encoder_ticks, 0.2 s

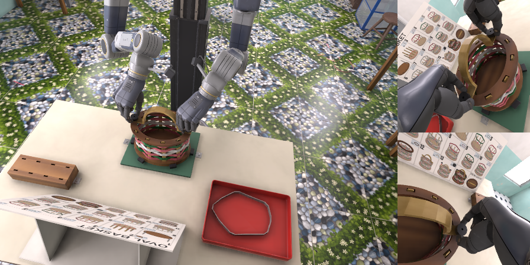R joints 24 12 -65 111 -22 -99 58, 413 -89 148, 0 0 -100, 92 -39 0, 9, tips 12 29 124, 15 63 124, 7 43 69, -9 41 61, -21 39 55. L joints 7 5 -14 112 22 -86 -31, 417 92 149, 0 0 -100, -73 68 0, 6, tips 21 -33 124, 15 -63 125, 7 -44 70, -9 -40 62, -21 -40 56. Torso joints 660. Base. Camera 977 170 813, -63 -5 -77, -16 98 7
2316,2189,1313,3316,1794,918,2709,9,12,29,124,15,63,124,7,43,69,-9,41,61,-21,39,55,2130,2110,1884,3324,2296,1071,1698,6,21,-33,124,15,-63,125,7,-44,70,-9,-40,62,-21,-40,56,660,0,0,2048

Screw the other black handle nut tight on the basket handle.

2205,2258,1361,3263,1797,796,2898,0,17,45,120,17,50,120,7,43,67,-10,41,59,-21,40,53,2153,2157,1896,3275,2403,1002,1539,0,16,-46,119,17,-47,120,7,-44,67,-10,-40,59,-20,-40,54,660,0,0,2048
